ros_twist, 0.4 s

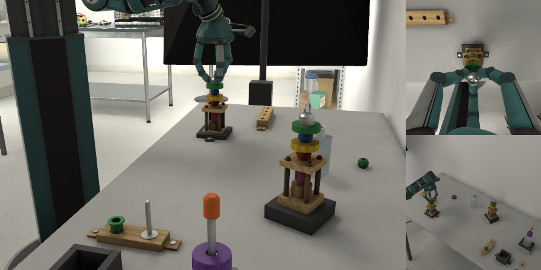R 403 346 162, 0 -1 -100, 27 -96 1, 19, tips 0 -18 152, 15 9 152, -16 9 152. Base. Camera 1336 -190 372, -83 44 -33, 47 88 -1

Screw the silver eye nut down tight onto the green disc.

twist: {linear: {x: -0.002, y: -0.001, z: 0.000}, angular: {x: 0.00, y: 0.01, z: -1.87}}
gripper: {position: 0.005}
thumb: {thumb_x: 0.000, thumb_y: 0.000, thumb_z: 0.000}
index: {index_x: 0.000, index_y: 0.000, index_z: 0.000}
middle: {middle_x: 0.000, middle_y: 0.000, middle_z: 0.000}
cmd_vel: {linear: {x: 0.000, y: 0.000}, angular: {z: 0.000}}
